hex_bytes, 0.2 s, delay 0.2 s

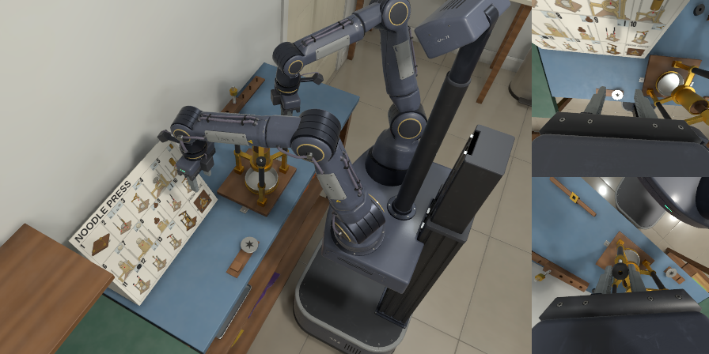R 55 995 948, 0 100 0, 24 0 -97, 28. L -186 1009 730, 1 100 0, 48 -1 88, 52. Base. Camera 2077, -1 81 59, 100 1 0

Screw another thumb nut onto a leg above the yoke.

805802856800800800FFF80080080080080080087E800800800
